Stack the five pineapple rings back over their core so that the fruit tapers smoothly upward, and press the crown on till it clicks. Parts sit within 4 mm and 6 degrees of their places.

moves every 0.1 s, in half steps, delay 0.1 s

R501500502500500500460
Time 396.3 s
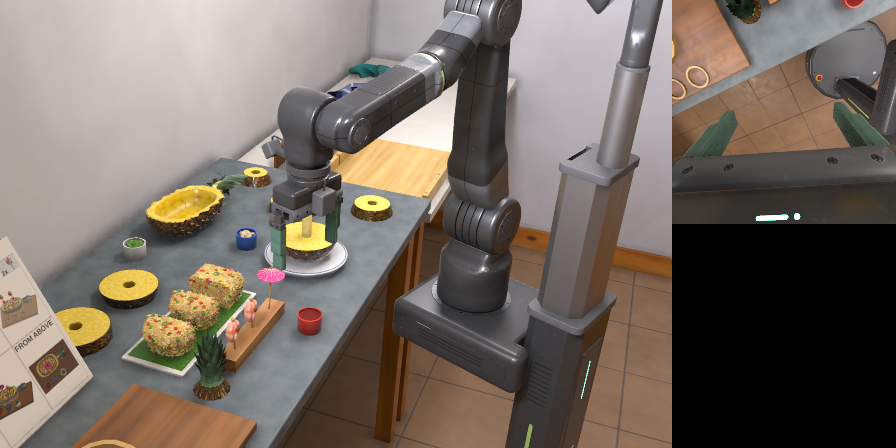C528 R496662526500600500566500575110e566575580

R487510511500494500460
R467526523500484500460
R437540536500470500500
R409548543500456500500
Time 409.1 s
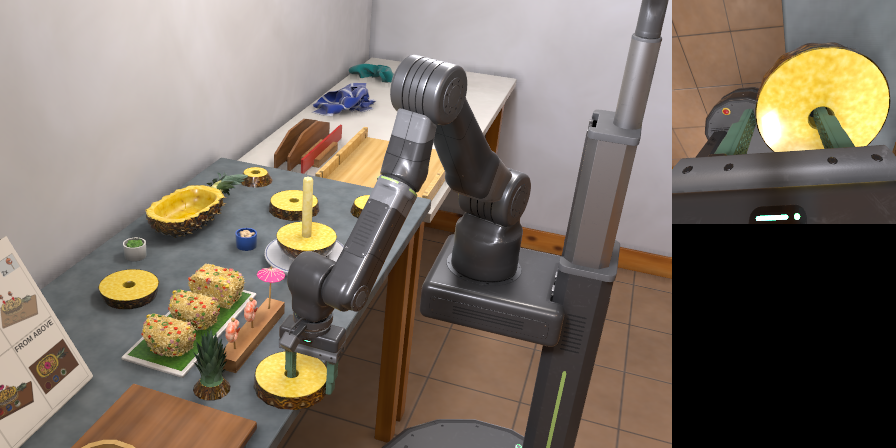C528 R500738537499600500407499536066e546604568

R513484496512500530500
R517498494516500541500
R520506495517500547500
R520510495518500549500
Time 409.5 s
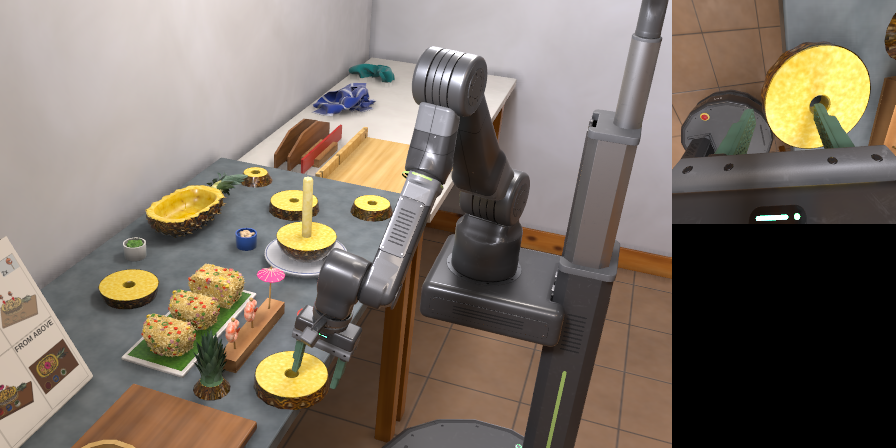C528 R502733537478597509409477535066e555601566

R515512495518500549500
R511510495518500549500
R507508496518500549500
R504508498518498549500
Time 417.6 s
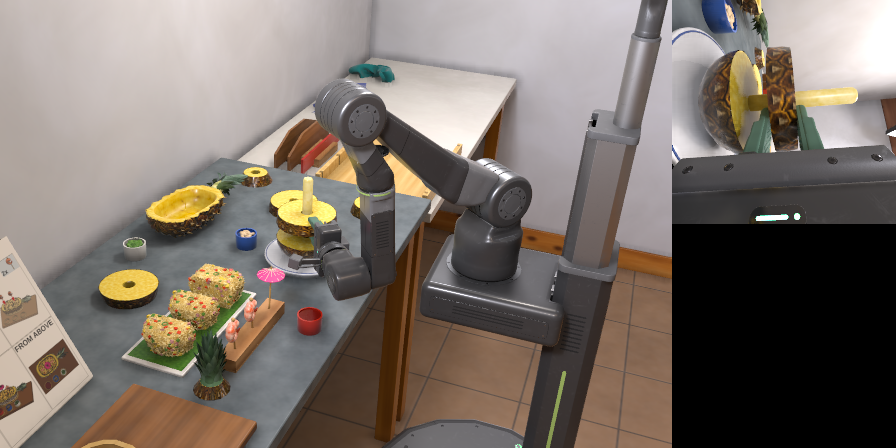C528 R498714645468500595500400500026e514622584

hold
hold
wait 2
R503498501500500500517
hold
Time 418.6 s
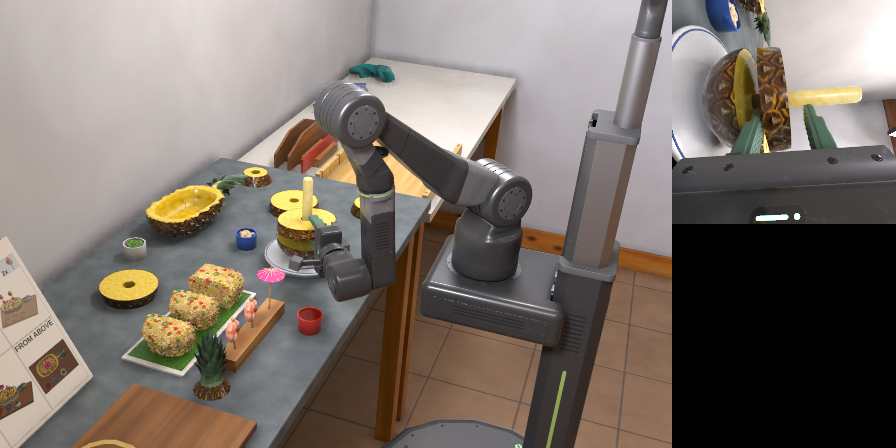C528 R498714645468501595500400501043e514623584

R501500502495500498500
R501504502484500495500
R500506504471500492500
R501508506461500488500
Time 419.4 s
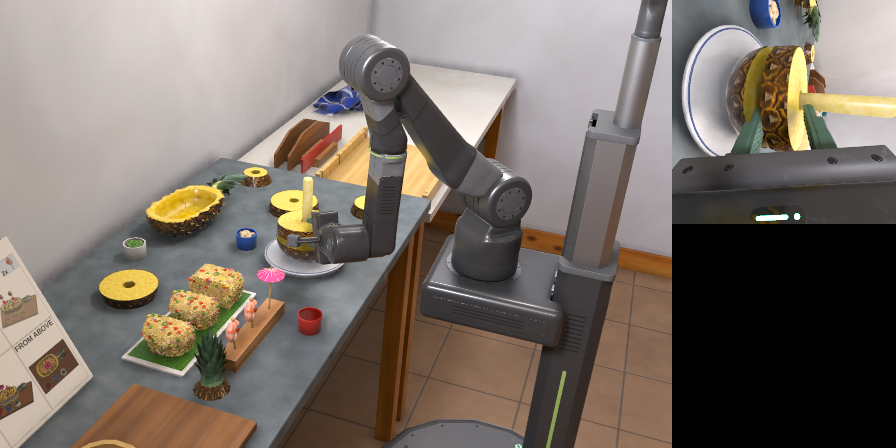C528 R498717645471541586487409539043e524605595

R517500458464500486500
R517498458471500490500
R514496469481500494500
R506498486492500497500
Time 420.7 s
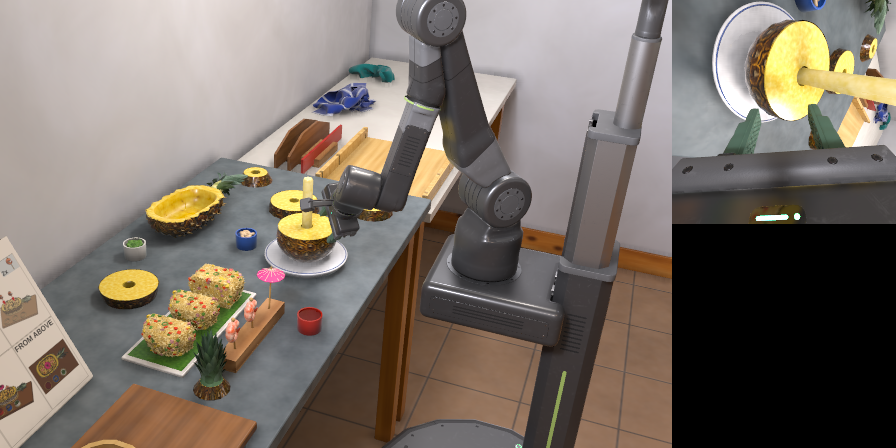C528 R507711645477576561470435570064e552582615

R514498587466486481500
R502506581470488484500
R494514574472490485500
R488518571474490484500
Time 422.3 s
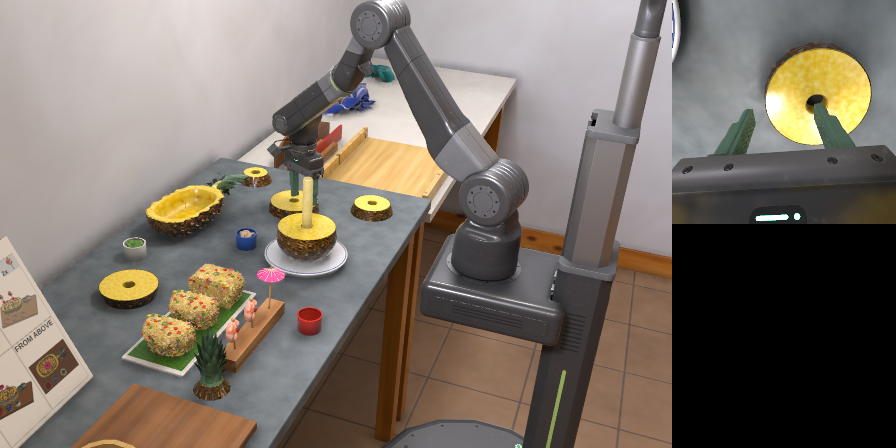C528 R491731714502600497437504578067e531603670

hold
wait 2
R501498497
R500498496
hold
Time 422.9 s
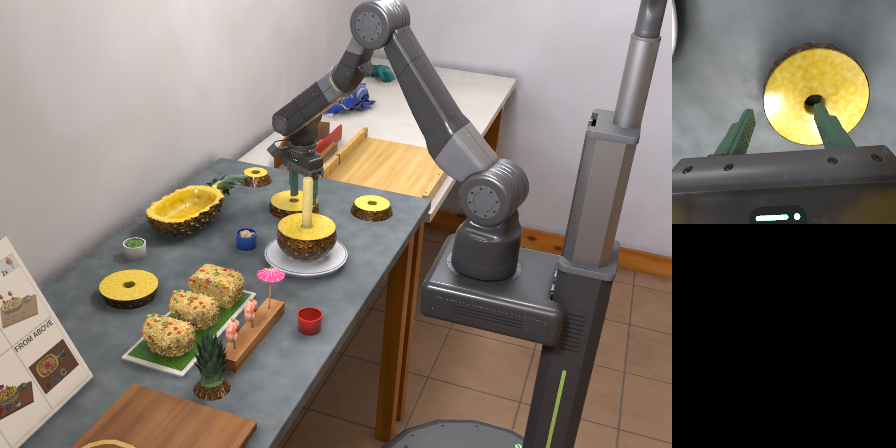C528 R491731714502600497437503578067e531603669

hold
hold
R501512497
R501524497
R501530497
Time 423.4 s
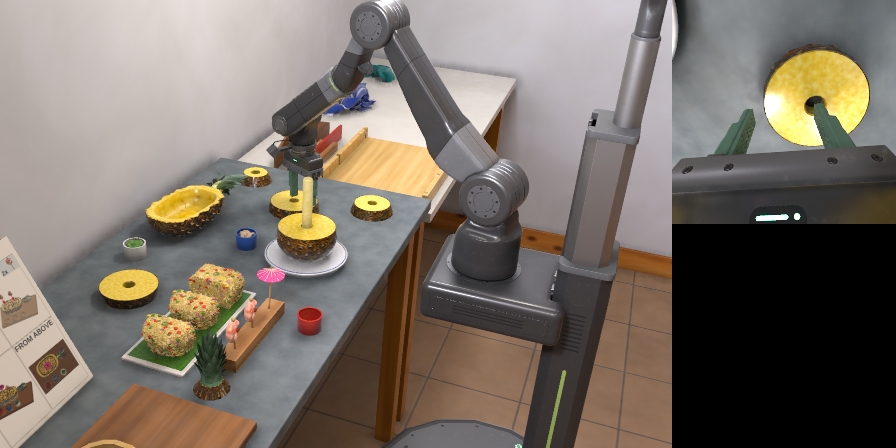C528 R490732713502600498437503578067e530603669

R502530499
R502528499
R502524499
R502512499
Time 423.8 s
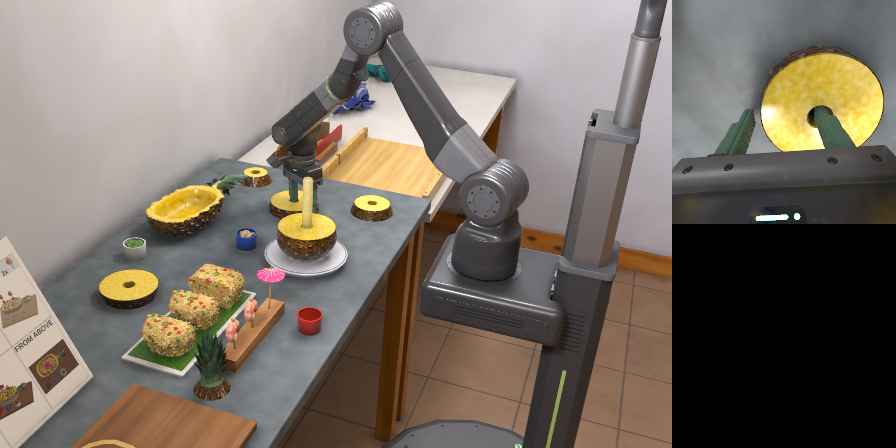C528 R490739713502600497437503578067e527607671

hold
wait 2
R501498497500500500460
R501498497500500500460
R501498497500500500460
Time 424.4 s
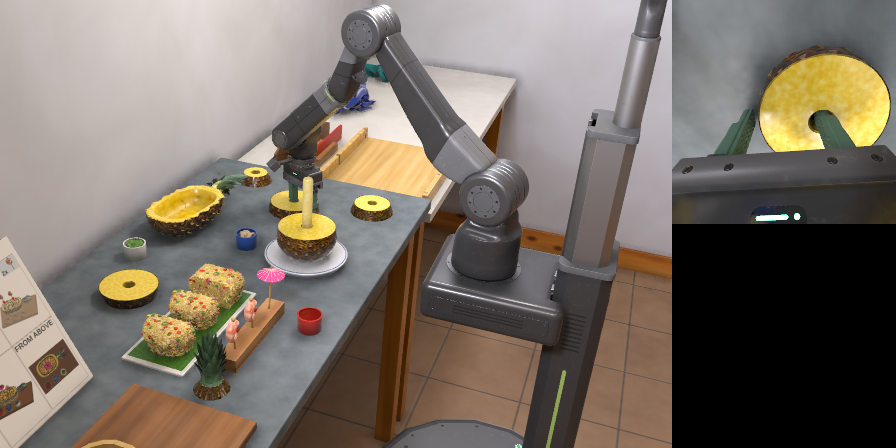C528 R491740713502600497437503578067e526608672

hold
R502500499500500500460
R502500499500500500490
R502498499500500500490
R502488499500500500490
R502476499
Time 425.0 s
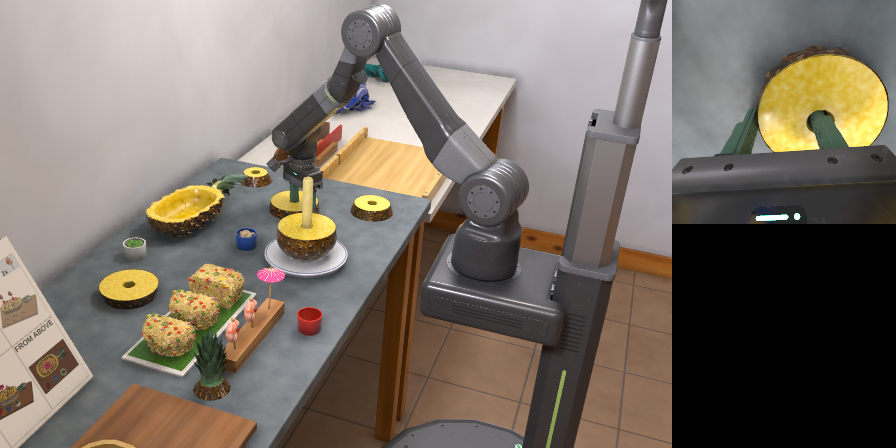C528 R491740713502600497437504578057e526608672

R500468500
R500472500
R502482499
hold
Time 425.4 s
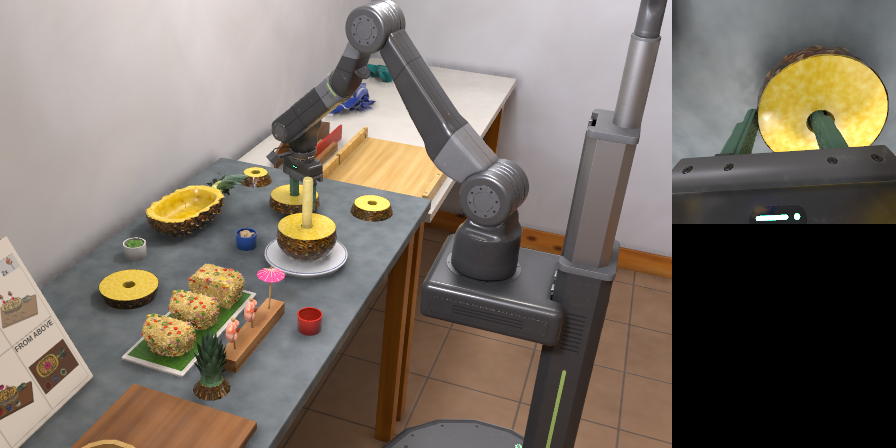C528 R491735713502600497437504578057e528605671

hold
R499496498
hold
hold
R518476487
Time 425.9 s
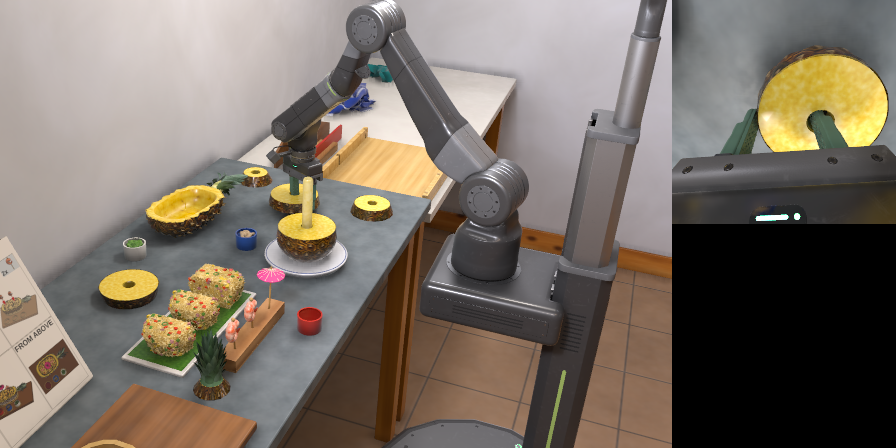C528 R490735713503600497437504578057e529605670

R537456471
R559442448
R575440430
R578442414
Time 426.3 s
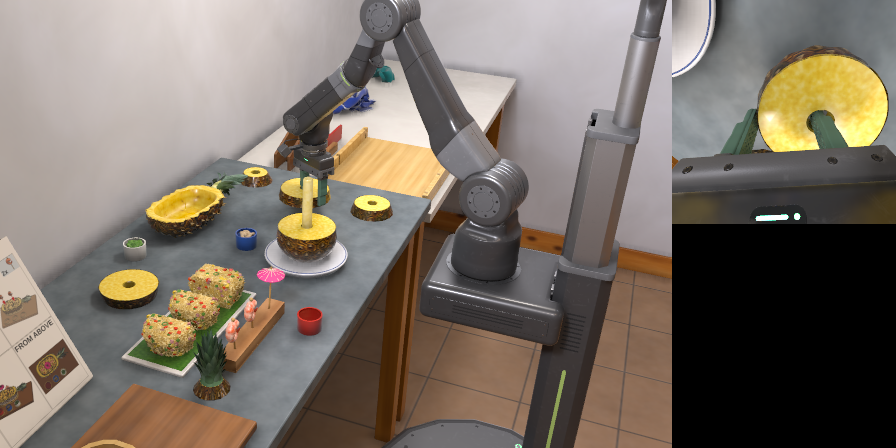C528 R499726705502600497437503578057e535597665

R576448405
R569456397
R562462391
R557468385
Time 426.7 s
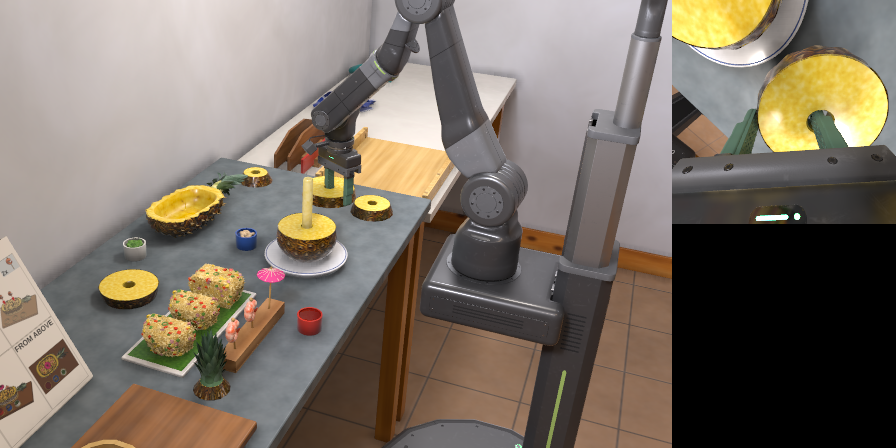C528 R514716685502600498437503578057e551584651

R548474380
R539480376500496500500
R531486373498492501500
R523492370498490501500
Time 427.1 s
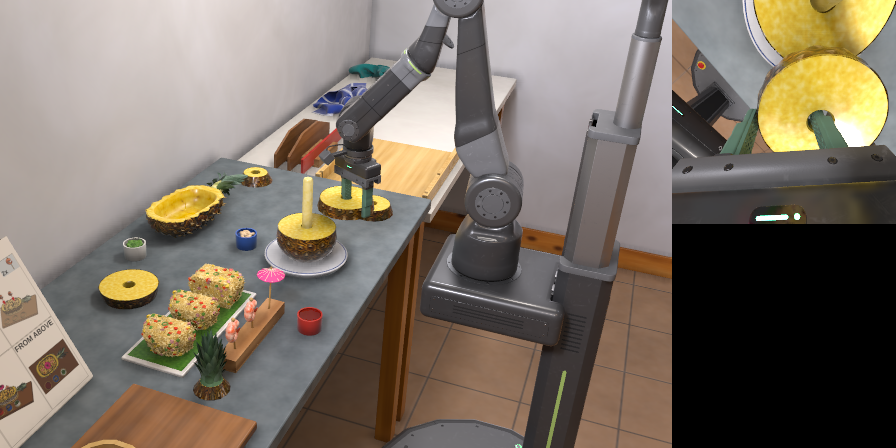C528 R524711656502600498435503576057e568575633

R514498370498488501500
R504502369498486501500
R498506369498486501500
R491510368498484501500
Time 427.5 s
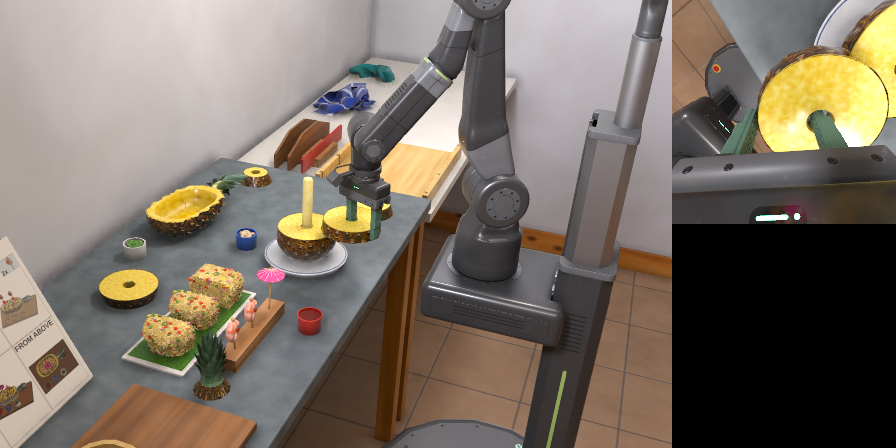C528 R526712629502600499428503569057e572574624

R484512369497484499500
R478514370497482499500
R473518373498482501500
R469520375500482500500
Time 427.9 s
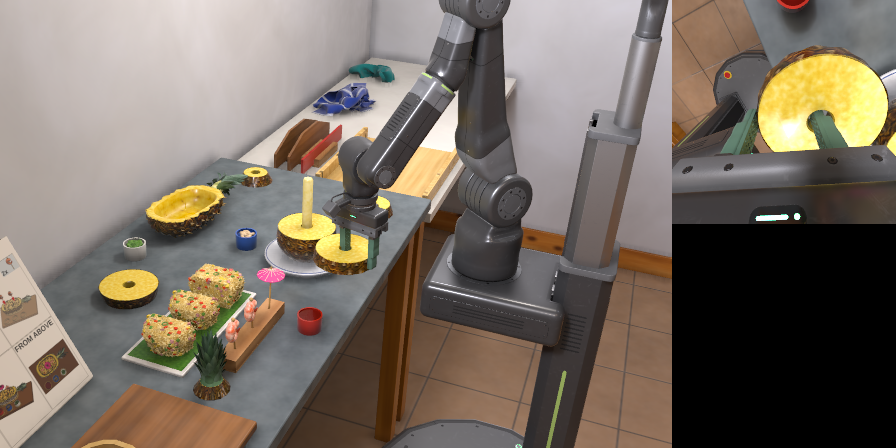C528 R521715602503600498420503559057e566577612

R467522374500482500500
R465524375498484501500
R461526376498484501500
R460532379498484501500
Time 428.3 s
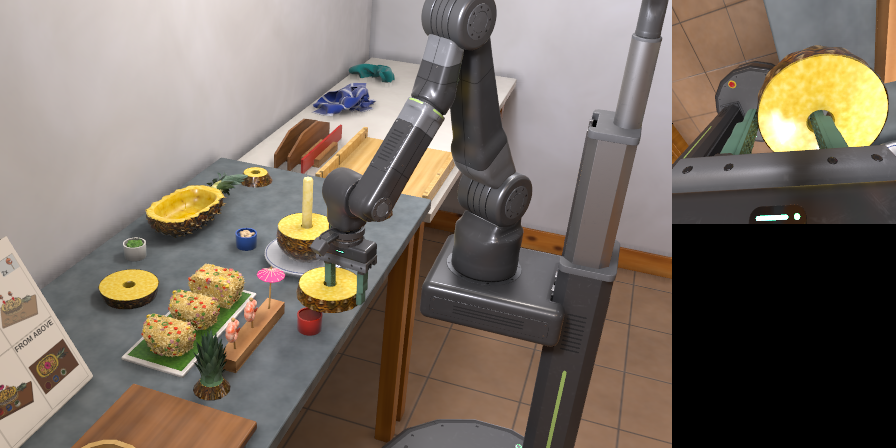C528 R515720579503600499414503550057e560582600

R459538382498484501500
R463550393498484501500
R469558410498486501500
R481556443501490502500
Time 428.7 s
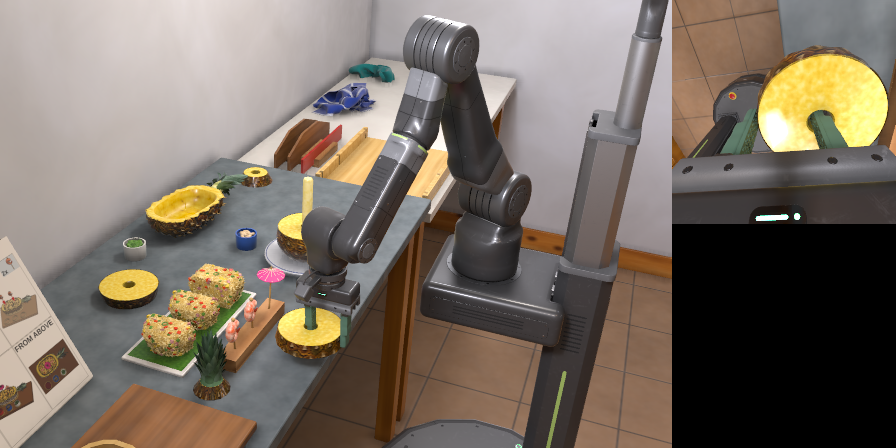C528 R507730555504600499408504540057e551592583

R490548471501494502500
R497536490
R499524498
R500510500
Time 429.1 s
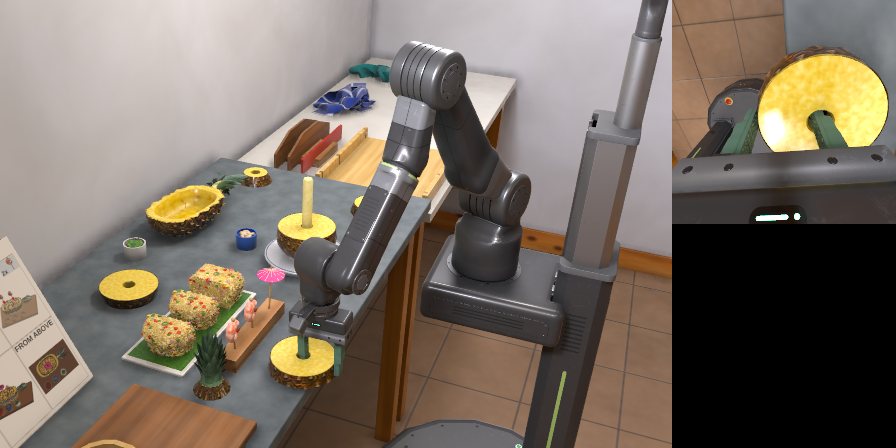C528 R505739549503600499407503536057e545601574

R500502500
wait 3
R501500502500500500515
R501500502500500500506
hold
hold
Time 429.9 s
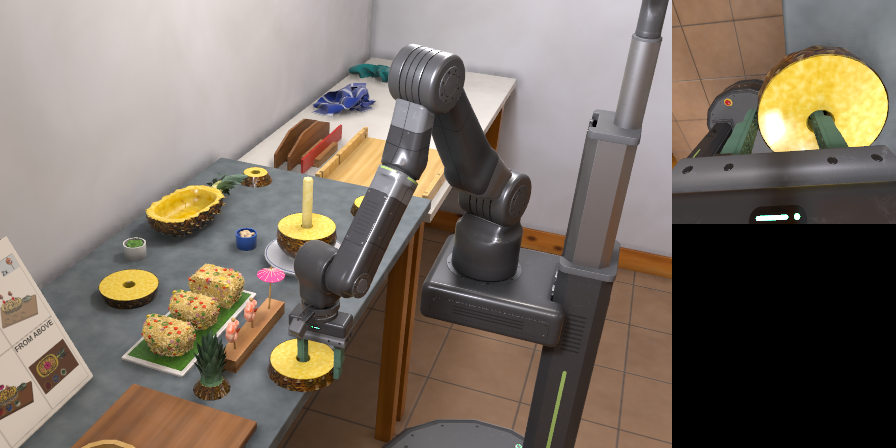C528 R505740549503600499407503536057e545602573

hold
hold
R501496502
R501476502499500503500
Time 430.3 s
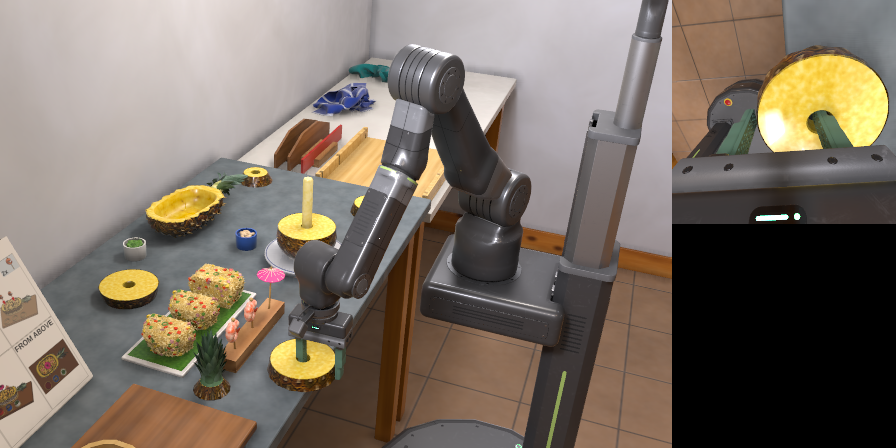C528 R505740549503600499407503536063e545602573

R503458501501500506500
R507460501505500515500
R510476497510500524500
R513492496515500535500
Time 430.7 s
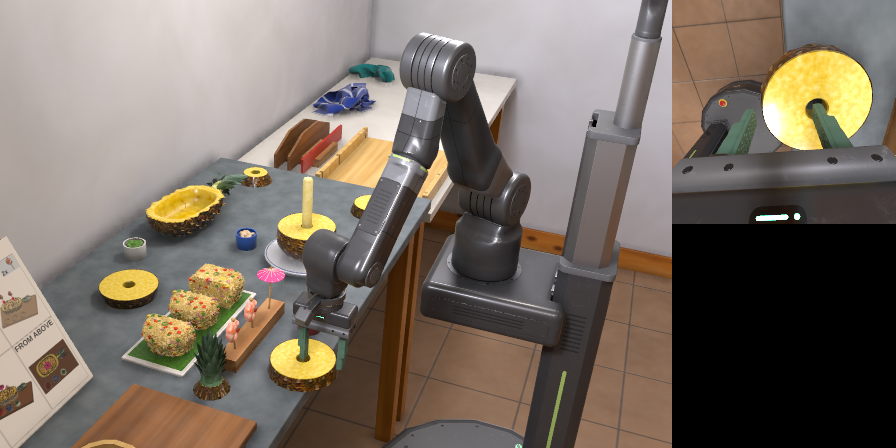C528 R505734549496600502407495536063e549598575

R515502495518500545500
R517508494517500547500
R517510494516500546500
R513510496517498547500
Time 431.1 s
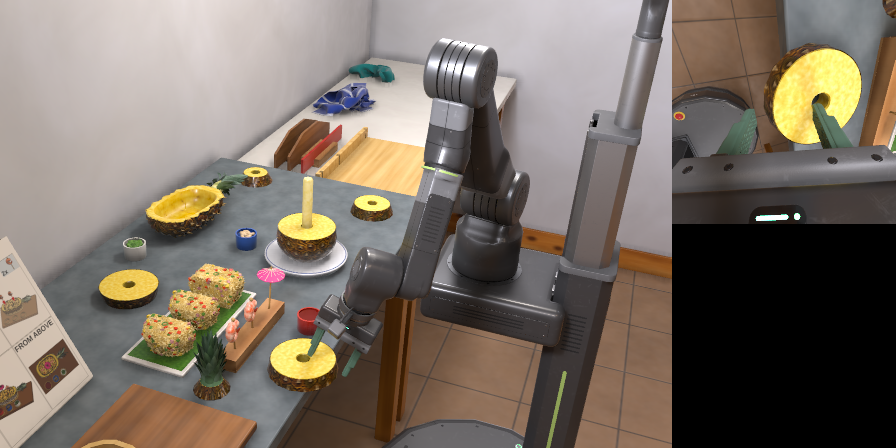C528 R508734548465593515414462534063e558598569

R512510496518498549500
R507510496516500550500
R504508498516500550500
R500508500519500551500
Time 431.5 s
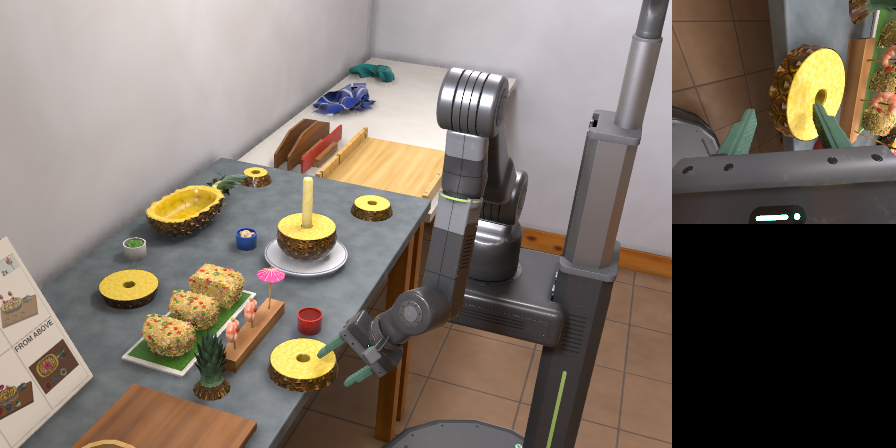C528 R510736547435572526433431526063e562606557

R500506500519500551500
R496506502519498551500
R494506505518498549500
R487504509518500549500
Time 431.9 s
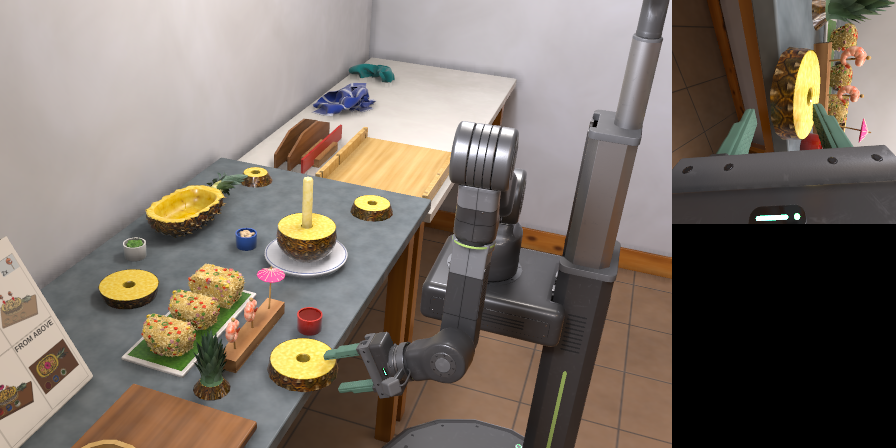C528 R510738547414539533463408514063e566623541

R482500509518500549500
R480500510516500541500
R482498509512500532500
R488498508507500519500
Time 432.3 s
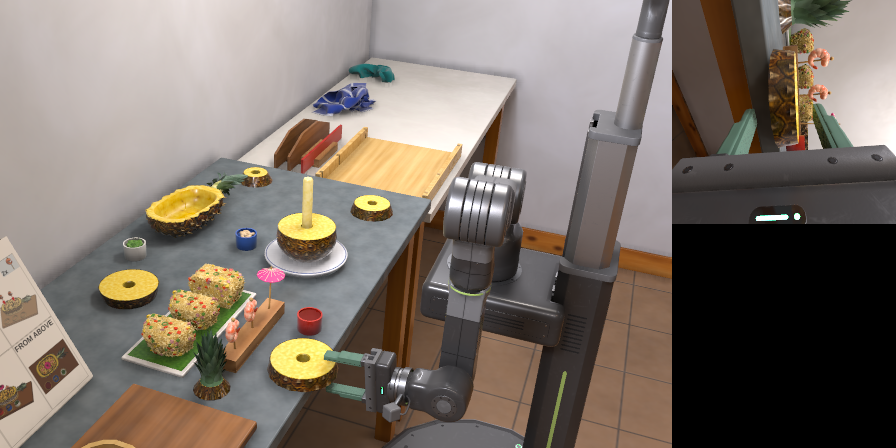C528 R507738548407506536494400502063e564643532

hold
R499498503
hold
hold
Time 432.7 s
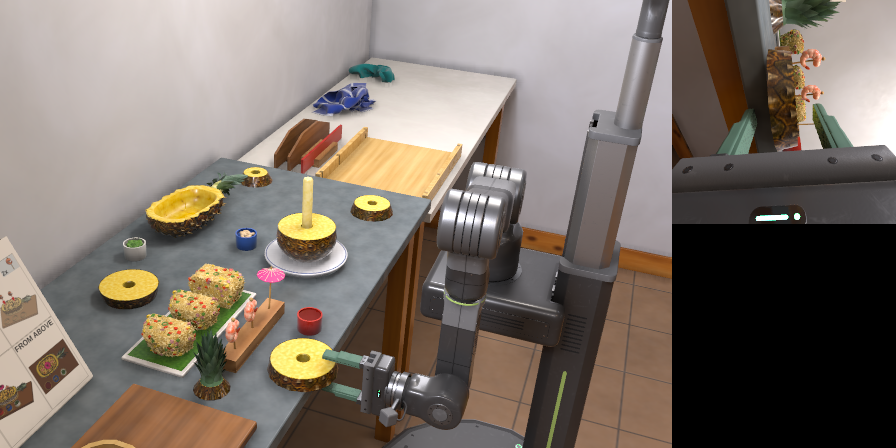C528 R506738548407500536500400500063e562648531

hold
R499500503
R498500505
hold
R497500504
hold
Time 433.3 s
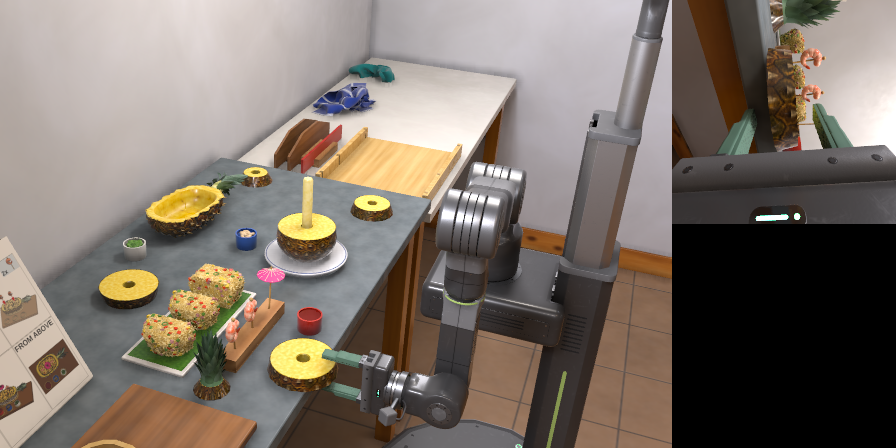C528 R505738549407500536500400500063e562648531

hold
R501498502500500500460
R501498502500500500460
R501500502498500501460
R499500503498500501460
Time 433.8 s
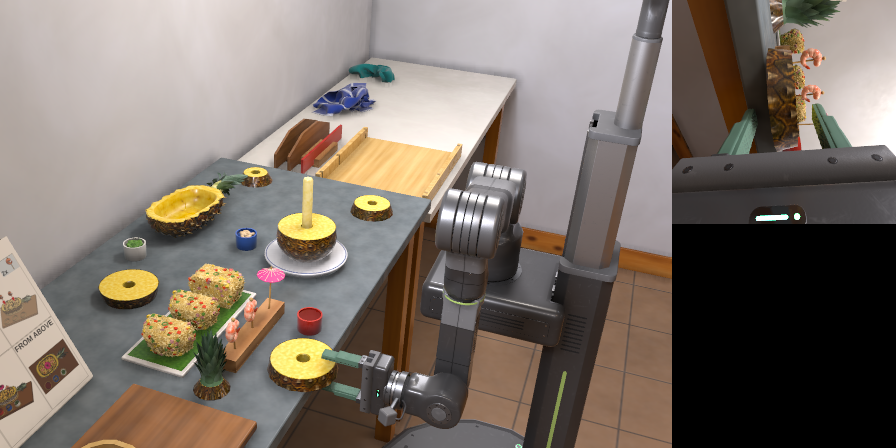C528 R505738549407500536500400500051e562648531

R499500503500500500460
R499500503
hold
hold
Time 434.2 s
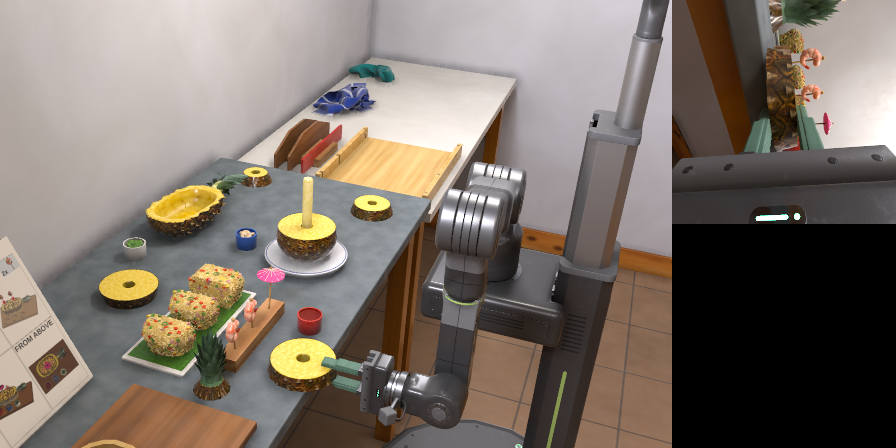C528 R505738549407500536500400500026e562648531

R499496503500502500500
R504478507500504500500
R510452515500510500500
R520422535501518502500
R525404555501526502500
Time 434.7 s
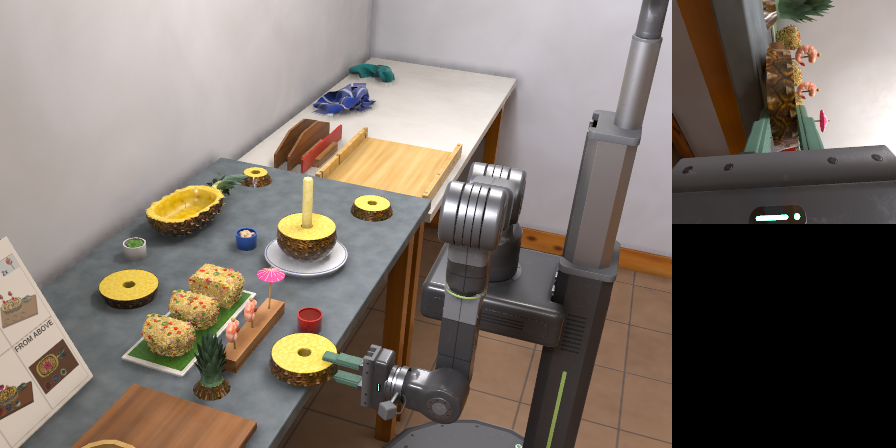C528 R506734550408501539499400500026e563643532

R523396573501532502500
R518394587501538502500
R511398595501540502500
R505404600501542502500
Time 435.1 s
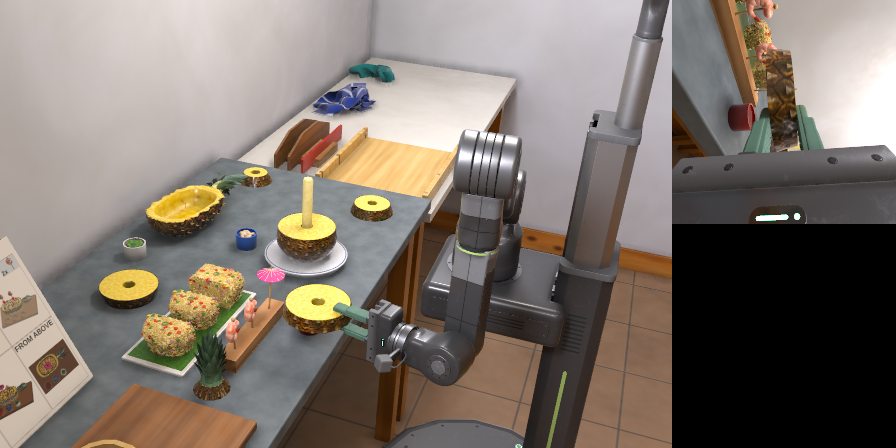C528 R511713564419501559499400500026e567623541

R498412608501544502500
R493418613502544504500
R486428616504544503500
R479436620503544501500
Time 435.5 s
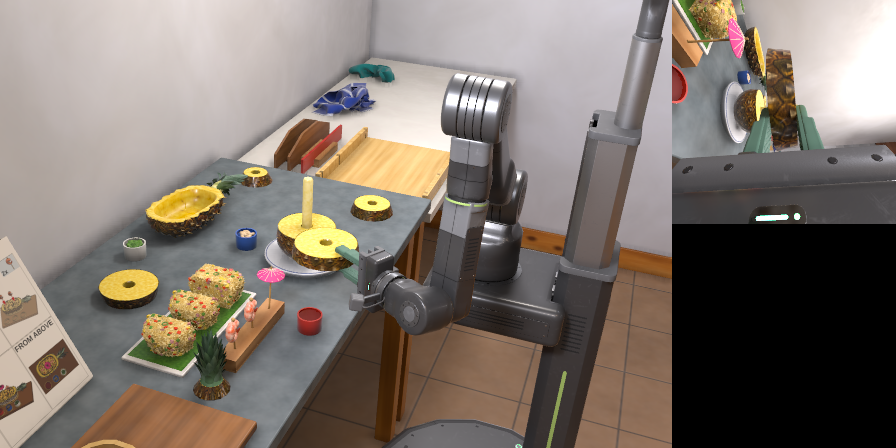C528 R511694586441501581499400501026e562606557

R472448623503542501500
R467458623501540502500
R463470623501536502500
R461480624503530501500
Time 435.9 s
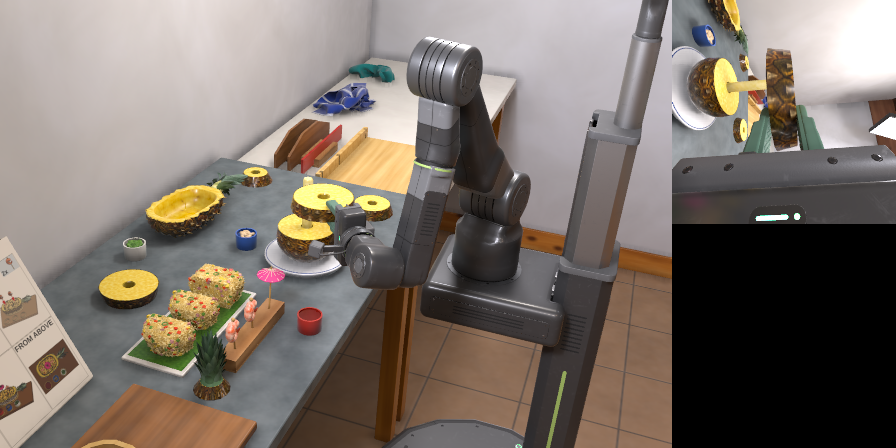C528 R506683612469501595500400501026e550598574

R462490621503520501500
R466498613502510499500
R476504588
R485510561
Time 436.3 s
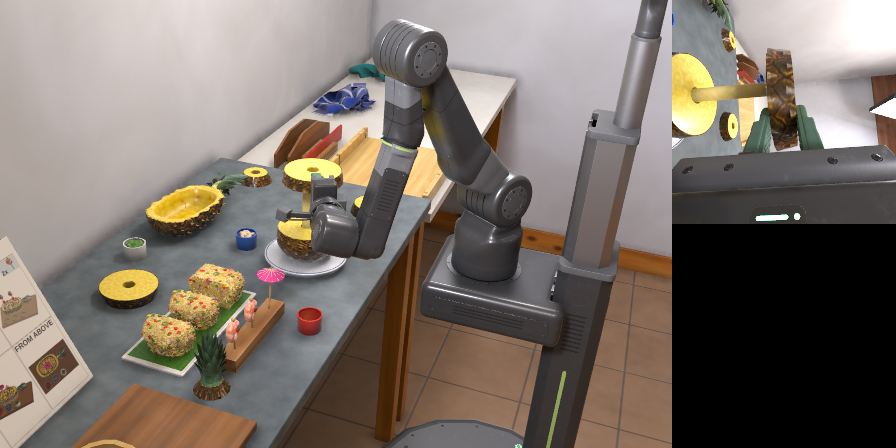C528 R498681637484501599500400501026e538596591

R495508529501500502500
R498502510
hold
R503496501503500501500
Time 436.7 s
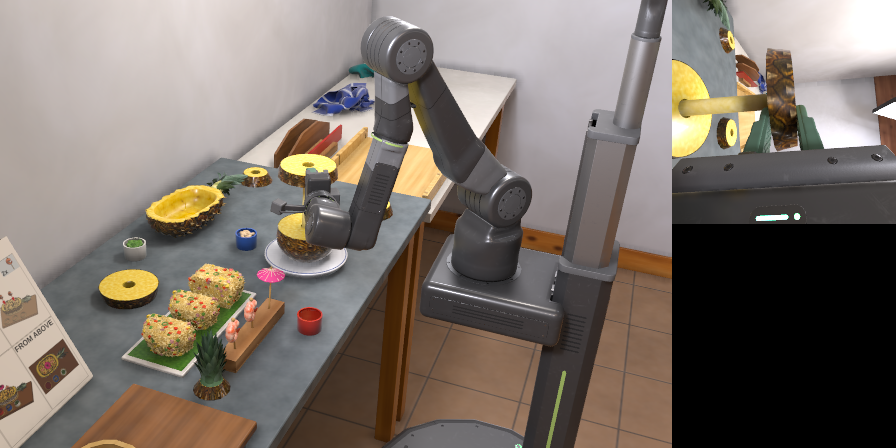C528 R496683645484501599500400501026e534597596

hold
R503500501
R504512503
R504526503
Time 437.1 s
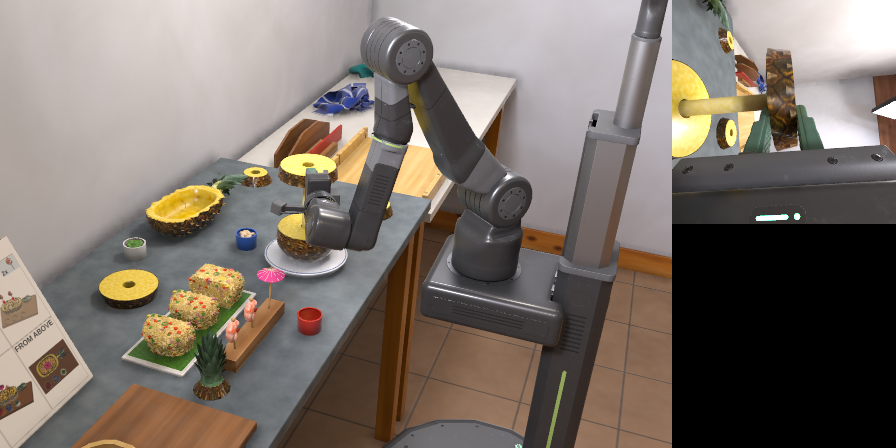C528 R496683645484500599500400500026e533597596

R502536504
R501548502
R503570501
R503584501
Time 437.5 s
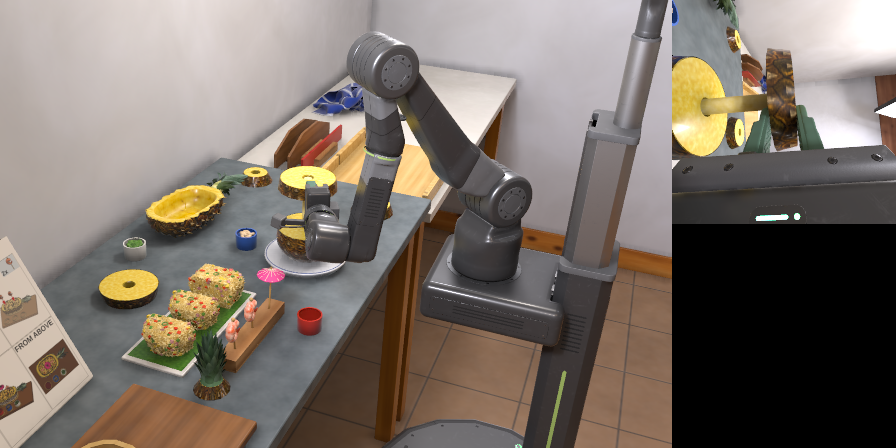C528 R496692645485500599500400500026e527603593

R501574502
R504552503
R504526503
hold
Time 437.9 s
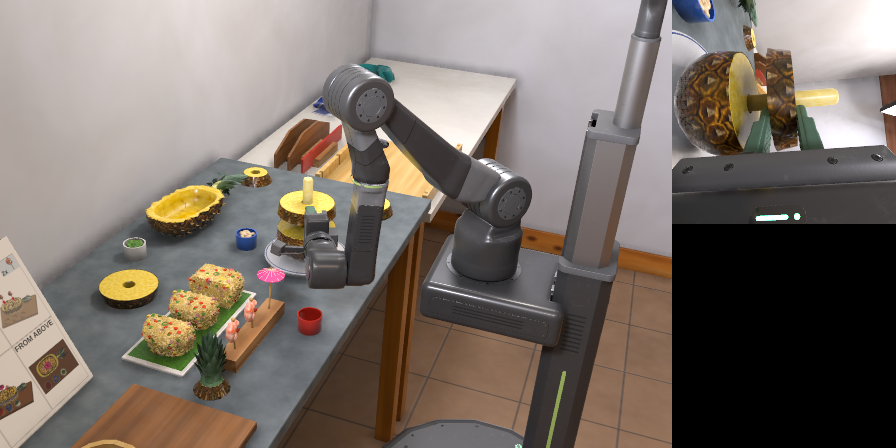C528 R496707645485500599500400500026e517616587

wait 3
R503496501503500501500
R504496500
hold
hold
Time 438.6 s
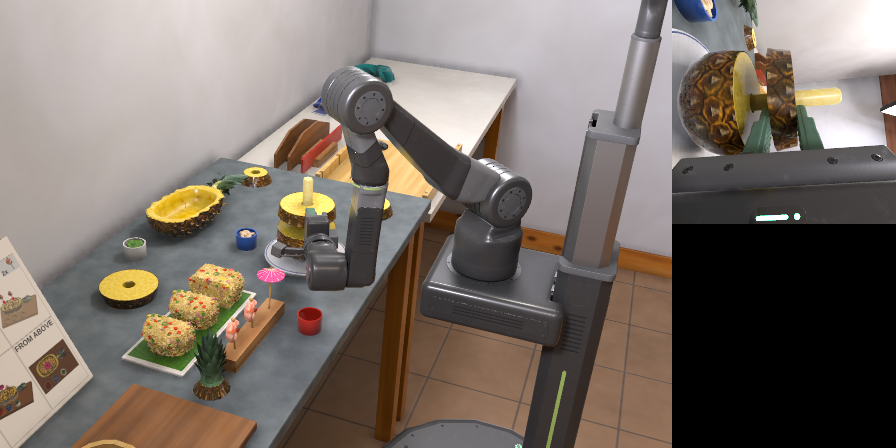C528 R496707645484500599500400500026e517617587

R503496501502500499517
R503498501500500500500
hold
hold
hold
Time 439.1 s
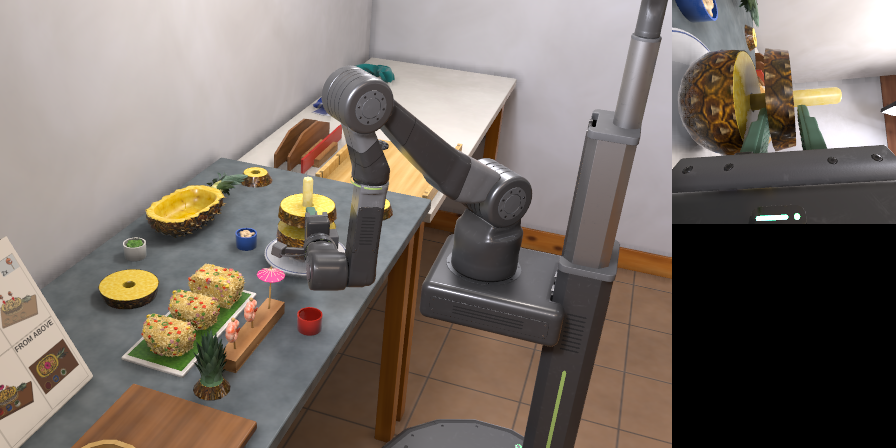C528 R496707645484500599500400500041e517617587

R503500501493500499500
R502504504480500496500
R503506505469500495500
R503508505459500494500
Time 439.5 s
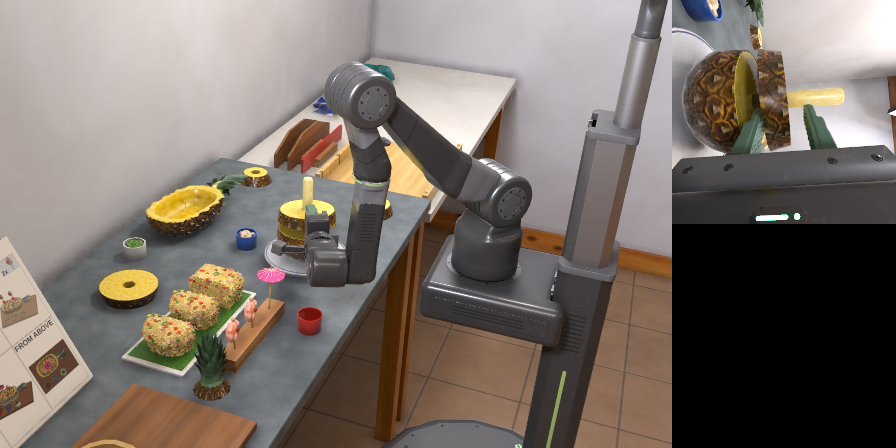C528 R496708645484507599499400507043e519614588

R503510501454500492500
R504508496454500492500
R506506481456500493500
R507504465457500494500
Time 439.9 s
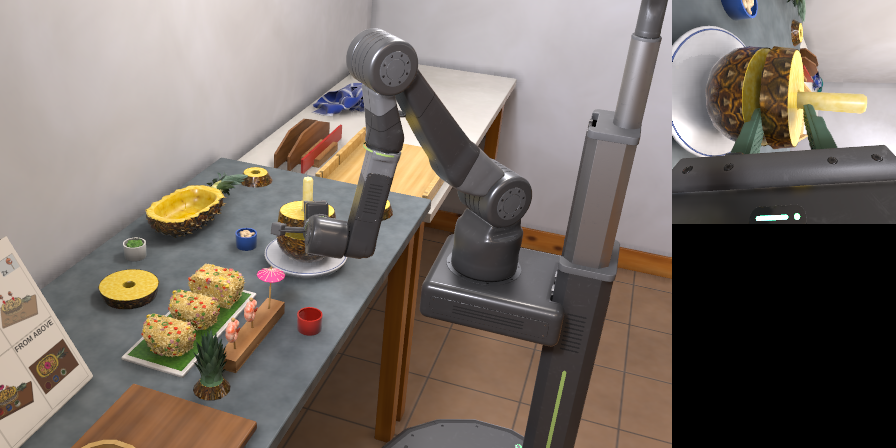C528 R496710645486538591494407537043e529601596

R509500455462500494500
R509496455471500495500
R506496468481500498500
hold
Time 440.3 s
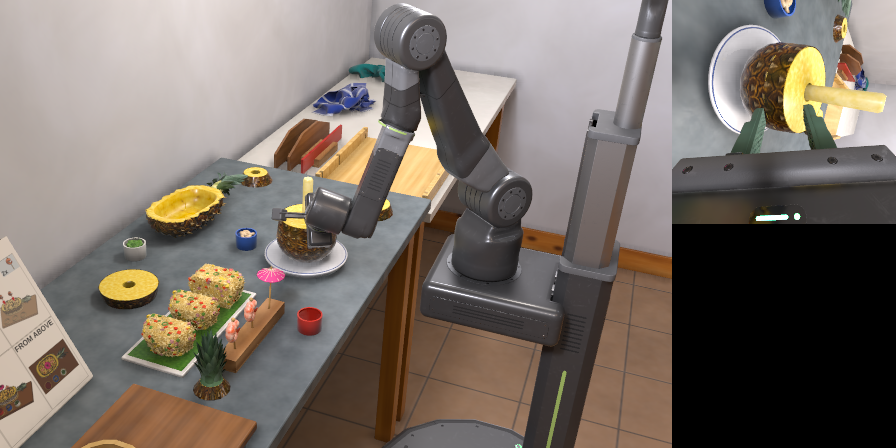C528 R498710637488562578490421561043e540591600

hold
hold
hold
hold
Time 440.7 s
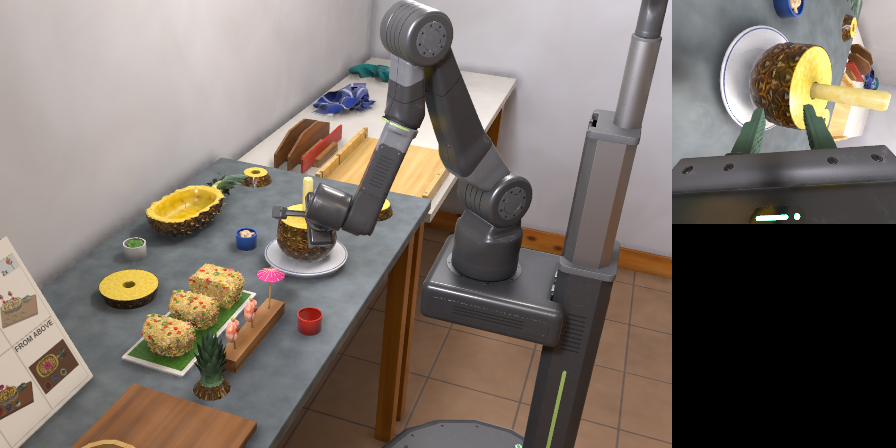C528 R498710635488564576490423563043e542590600

R502500504
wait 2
R498500501499500498520
R478498495499498498500
R450496489496494497500
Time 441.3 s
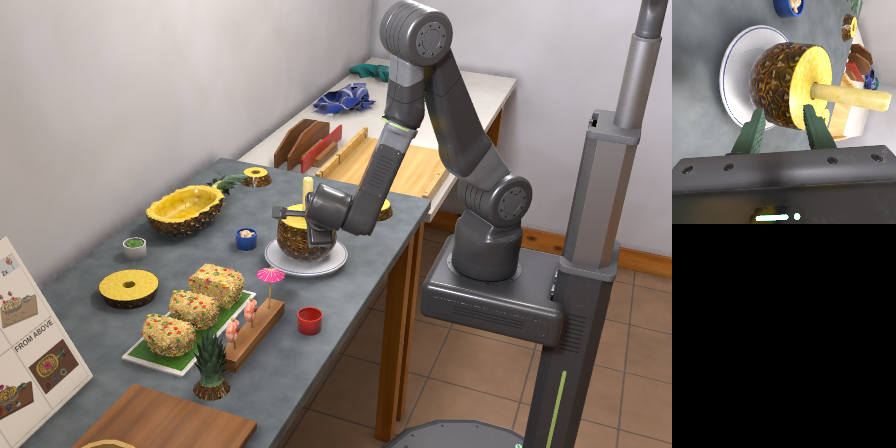C528 R498710635488564576490423564043e541590600

R420496488489486492500
R397496491482476487500
R381494494478470482500
R377492494475466481500
